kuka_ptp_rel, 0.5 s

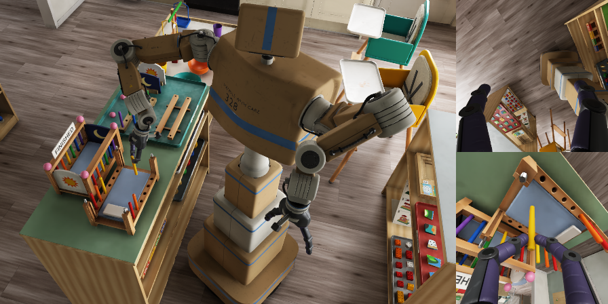R joints 78 51 -106 117 -70 -38 88, 361 -349 199, 30 -15 -94, 41 91 -1, 7, tips 0 -13 145, 0 11 146. L joints -18 146 15 120 -48 37 -118, 324 374 455, 0 0 -100, 0 -100 0, 126, tips 0 75 146, 0 -74 147. Torso joints 697. Base. Camera 861 604 1439, -49 -43 -76, -69 72 4

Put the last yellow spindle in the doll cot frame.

R: PTP_REL {A1 -2.22, A2 -11.71, A3 1.75, A4 -12.27, A5 8.89, A6 3.16, A7 -24.02}
R: GRIP(0.0)
L: PTP_REL {A1 0.13, A2 -0.04, A3 0.00, A4 0.15, A5 -0.03, A6 -0.03, A7 0.06}
